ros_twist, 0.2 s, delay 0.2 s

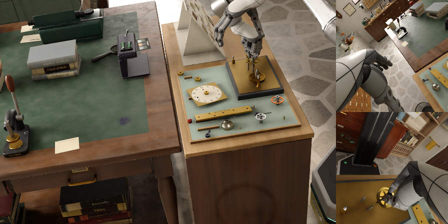R 522 -139 128, -1 1 -100, -77 64 1, 1, tips 16 38 134, 17 61 135, 7 49 68, -11 46 60. L 633 237 435, 0 0 -100, -100 0 0, 104, tips 9 10 133, 25 -112 135, 6 -113 135, -11 -113 131. Base. Camera 861 1533 1172, 1 -80 -60, -99 8 -13

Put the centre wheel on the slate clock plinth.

right_twist: {linear: {x: 0.000, y: 0.000, z: -0.089}, angular: {x: 0.00, y: 0.00, z: 0.00}}
right_gripper: {position: 0.000}
right_thumb: {thumb_x: 0.000, thumb_y: -0.005, thumb_z: 0.004}
right_index: {index_x: 0.000, index_y: 0.000, index_z: 0.000}
right_middle: {middle_x: 0.000, middle_y: 0.000, middle_z: 0.000}
right_ring: {ring_x: 0.000, ring_y: 0.000, ring_z: 0.000}
left_twist: {linear: {x: 0.000, y: 0.000, z: 0.000}, angular: {x: 0.00, y: 0.00, z: 0.00}}
left_gripper: {position: 0.104}
left_thumb: {thumb_x: 0.000, thumb_y: 0.000, thumb_z: 0.000}
left_index: {index_x: 0.000, index_y: 0.000, index_z: 0.000}
left_middle: {middle_x: 0.000, middle_y: 0.000, middle_z: 0.000}
left_ring: {ring_x: 0.000, ring_y: 0.000, ring_z: 0.000}
cmd_vel: {linear: {x: 0.000, y: 0.000}, angular: {z: 0.00}}
